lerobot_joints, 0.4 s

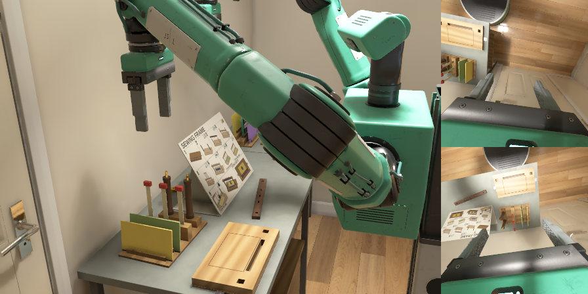R joints 154 4 -122 69 -25 99 -130, 501 13 623, 0 0 -100, 0 100 0, 110. L joints 165 58 -131 93 126 -114 29, 443 437 571, 0 0 -100, 0 100 0, 81. Torso joints 624. Base. Camera 58 1136 802, 33 -88 -35, -94 -33 -3
{"right_j1.pos": 153.5, "right_j2.pos": 4.1, "right_j3.pos": -122.4, "right_j4.pos": 68.6, "right_j5.pos": -24.6, "right_j6.pos": 98.8, "right_j7.pos": -129.9, "right_grip.pos": 100, "left_j1.pos": 164.8, "left_j2.pos": 58.2, "left_j3.pos": -131.3, "left_j4.pos": 93.0, "left_j5.pos": 125.7, "left_j6.pos": -114.5, "left_j7.pos": 29.0, "left_grip.pos": 73, "t1.pos": 623.7, "forward.pos": 0.0, "left.pos": 0.0, "turn_left.pos": 0.0}

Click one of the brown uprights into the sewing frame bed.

{"right_j1.pos": 153.6, "right_j2.pos": 4.2, "right_j3.pos": -122.4, "right_j4.pos": 68.9, "right_j5.pos": -24.6, "right_j6.pos": 98.6, "right_j7.pos": -129.8, "right_grip.pos": 100, "left_j1.pos": 150.1, "left_j2.pos": 54.2, "left_j3.pos": -121.9, "left_j4.pos": 97.5, "left_j5.pos": 124.5, "left_j6.pos": -105.3, "left_j7.pos": 38.4, "left_grip.pos": 45, "t1.pos": 624.8, "forward.pos": 0.0, "left.pos": 0.0, "turn_left.pos": 0.0}
